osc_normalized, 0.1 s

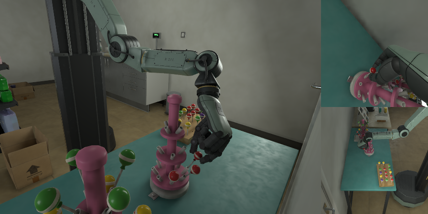R 686 140 109, -21 -41 -89, 98 -1 -22, 9, tips 20 38 148, 20 79 150, 8 53 76, -14 51 67. Base. Camera 993 -219 418, -77 54 -35, 57 82 3

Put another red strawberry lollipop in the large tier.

[0.000, 0.000, 0.000, 0.000, 0.000, 0.000, 0.84, 0.000, -0.010, 0.000, 0.000, 0.010, 0.000, 0.000, 0.000, 0.000, 0.000, -0.010, 0.000, 0.000, 0.000, 0.000]
